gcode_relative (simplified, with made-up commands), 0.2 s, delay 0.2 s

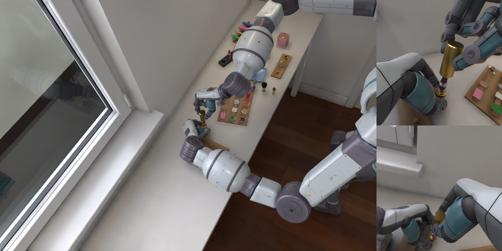R 721 222 138, 12 31 -94, 96 -26 3, 10, tips 21 37 152, 23 79 154, 9 55 79. L 723 229 19, -26 -61 -75, -92 38 1, 10, tips 22 -37 153, 24 -79 155, 9 -55 79. Base. Camera 308 856 1275, 33 -41 -85, -89 -43 -14

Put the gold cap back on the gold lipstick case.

T1 G91 G1 X-0.2 Y0.0 Z-19.5 A0.0 B0.0 C0.0 S0.0
T1 M100 (thumb) 1.1 -0.4 -0.1
T1 M100 (middle) 0.0 1.0 0.1
T2 G91 G1 X0.0 Y0.0 Z0.0 A0.0 B0.0 C0.0 S0.0
